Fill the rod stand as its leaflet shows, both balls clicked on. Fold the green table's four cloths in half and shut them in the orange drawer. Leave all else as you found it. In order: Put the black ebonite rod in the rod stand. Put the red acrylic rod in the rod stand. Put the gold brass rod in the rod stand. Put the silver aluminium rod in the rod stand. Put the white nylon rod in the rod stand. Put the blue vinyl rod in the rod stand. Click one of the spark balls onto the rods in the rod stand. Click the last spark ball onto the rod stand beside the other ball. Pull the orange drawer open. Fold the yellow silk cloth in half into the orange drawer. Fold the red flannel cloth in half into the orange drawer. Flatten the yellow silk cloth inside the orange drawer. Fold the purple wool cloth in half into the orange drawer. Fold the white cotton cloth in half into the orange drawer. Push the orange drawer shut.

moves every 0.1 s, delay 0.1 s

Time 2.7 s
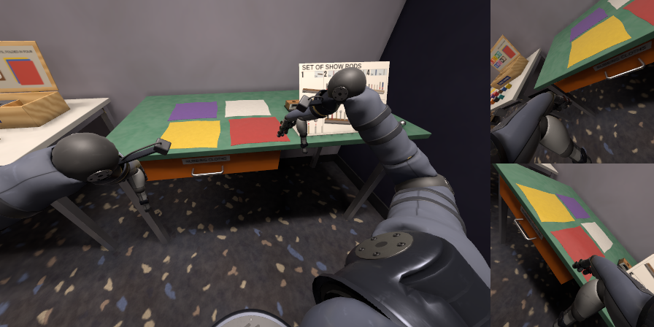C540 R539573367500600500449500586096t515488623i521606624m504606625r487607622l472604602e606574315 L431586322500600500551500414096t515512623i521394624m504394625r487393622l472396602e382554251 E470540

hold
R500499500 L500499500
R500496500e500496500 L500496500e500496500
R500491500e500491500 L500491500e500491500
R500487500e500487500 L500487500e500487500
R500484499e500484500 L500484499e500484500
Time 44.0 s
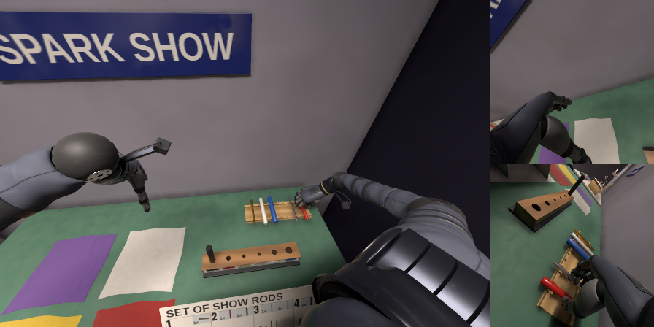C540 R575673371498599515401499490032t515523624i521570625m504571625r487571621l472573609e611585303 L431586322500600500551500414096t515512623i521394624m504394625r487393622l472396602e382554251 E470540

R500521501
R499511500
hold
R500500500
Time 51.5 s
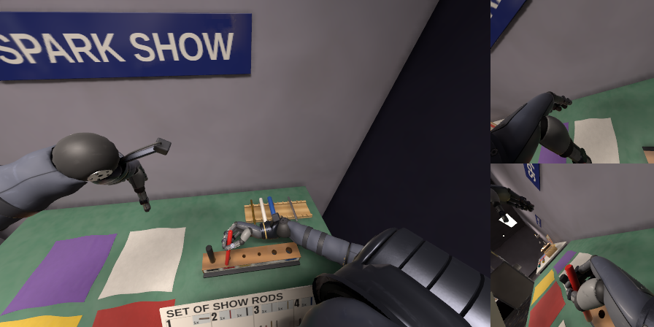C540 R484648313430516430429499571000t512544621i521551623m504553624r487555621l472554610e594618284 L431586322500600500551500414096t515512623i521394624m504394625r487393622l472396602e382554251 E470540

R499504498506499499500t506517492i499492496m500495498r501499500
R499504498506499499500t503496503i500500502m500498501r500497501
R499504499505500499500t502496504
Rt502498503i500499501m500497501
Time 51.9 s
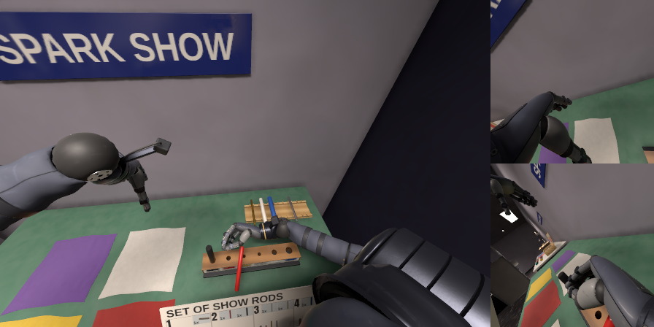C540 R483650313431523432429494570000t513545622i521551624m504553624r488553621l472553610e594619283 L431586322500600500551500414096t515512623i521394624m504394625r487393622l472396602e382554251 E470540

Rt503506498i499496498m500498499r500499500
Rt502504498i499496499m500498499
R500500499m500498499
hold
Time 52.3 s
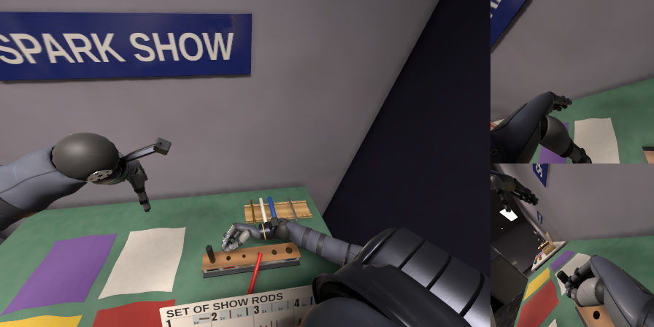C540 R483651313431525432429493570000t514543624i521551625m504551625r488551621l472553610e593619283 L431586322500600500551500414096t515512623i521394624m504394625r487393622l472396602e382554251 E470540

R500500500t502504499i500497499
hold
hold
hold
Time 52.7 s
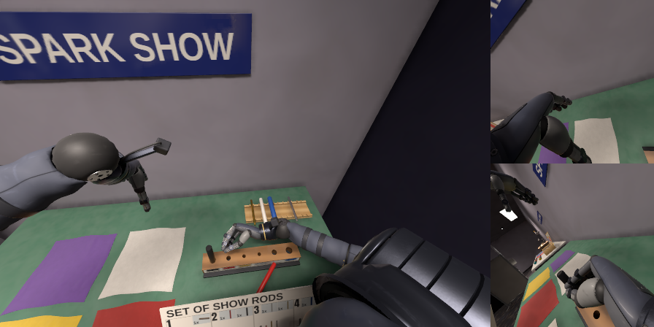C540 R483651313431525432429493570000t513542624i521550626m504551625r488551621l472553610e593619283 L431586322500600500551500414096t515512623i521394624m504394625r487393622l472396602e382554251 E470540

hold
hold
hold
hold
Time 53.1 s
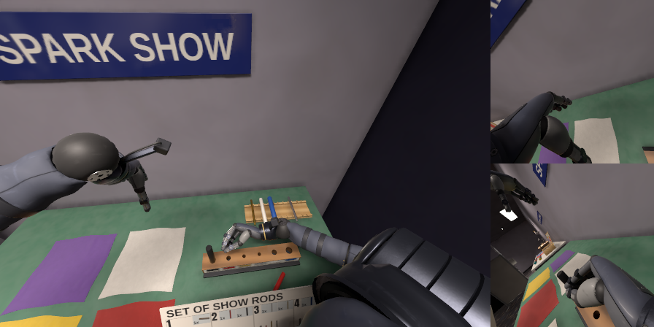C540 R483651313431525432429493570000t513542624i521550626m504551625r488551621l472553610e593619283 L431586322500600500551500414096t515512623i521394624m504394625r487393622l472396602e382554251 E470540

Ri500498499
hold
R500500499502499500500t502502499i500499499m501500500r500501500l500501500
R499499496505496501500t501495500i500507501m500507500r500507501l500506500
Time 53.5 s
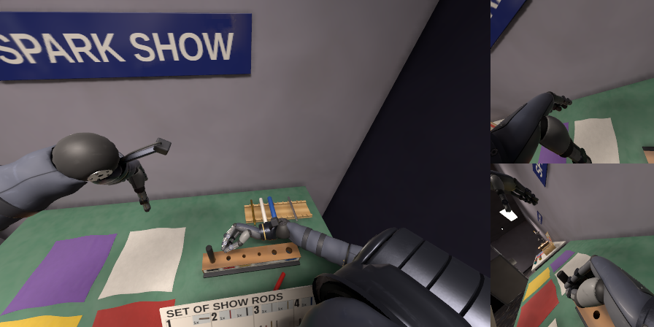C540 R483651313431525432429493570000t514542624i521551625m504551625r488551621l472553610e593619283 L431586322500600500551500414096t515512623i521394624m504394625r487393622l472396602e382554251 E470540

R497499492509493501500t501487500i500513501m500517502r500513500l499514500
R496499490512490501500t501484501i501516501m500511500r500515500l500514500
R496498488513489501500i500512500m500510500
R497499488514489502500i499506499l501506500
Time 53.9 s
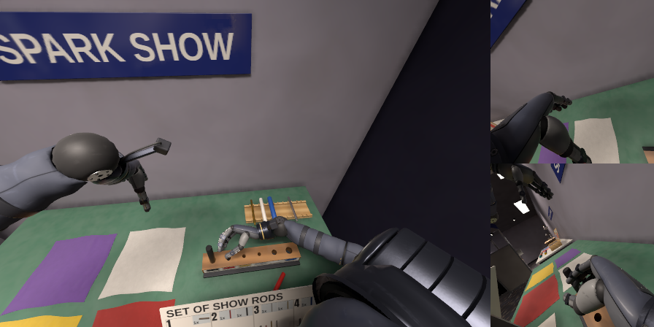C540 R482651309438534429422482560021t515529624i522565626m504564626r488566622l472567610e592619285 L431586322500600500551500414096t515512623i521394624m504394625r487393622l472396602e382554251 E470540

R498499488514488502500r500502500
R499500489514488502500
R500501489514488502500
R501501490514488503500
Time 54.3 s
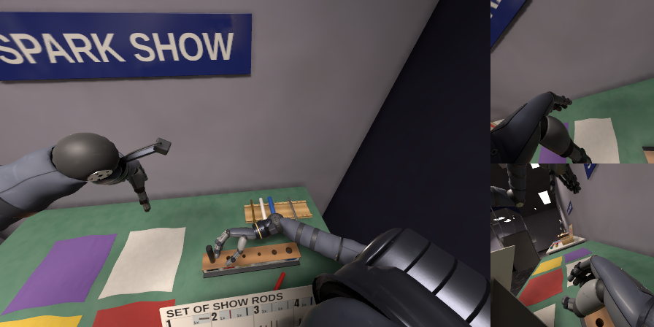C540 R482651304449547428414469541028t515525625i521568625m504568626r488569622l473571610e590619288 L431586322500600500551500414096t515512623i521394624m504394625r487393622l472396602e382554251 E470540

R501500490514488503500
R502501490513488503500
R503502491513488503500
R503502492513488504500
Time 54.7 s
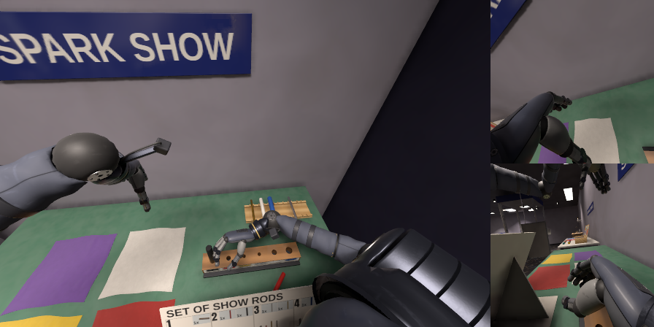C540 R483652300460559430410460517029t515525625i521569625m504568626r488569622l473571610e589619290 L431586322500600500551500414096t515512623i521394624m504394625r487393622l472396602e382554251 E470540

R504502492513488504500
R505503492513488503500
R506502493513487504500
R506502494513487504500
